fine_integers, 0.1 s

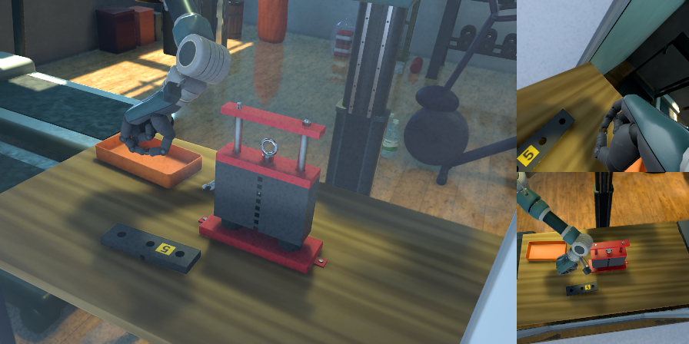R 554 -264 968, -1 1 -100, 25 -97 -1, 2, tips 18 34 106, 18 58 108, 6 45 62, -10 42 56, -22 41 51. Base. Camera 1184 241 1395, -80 -35 -49, -44 90 7
55390,-26422,96753,-31100,-3935,91,188,1783,3448,10590,1837,5762,10782,649,4509,6236,-1000,4211,5622,-2170,4148,5115,0,0,0

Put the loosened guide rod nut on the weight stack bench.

56001,-27352,91703,-31357,1957,44,0,1859,4040,10342,1875,5245,10536,651,4511,6227,-1048,4164,5670,-2103,4062,5181,-4,-4,-1
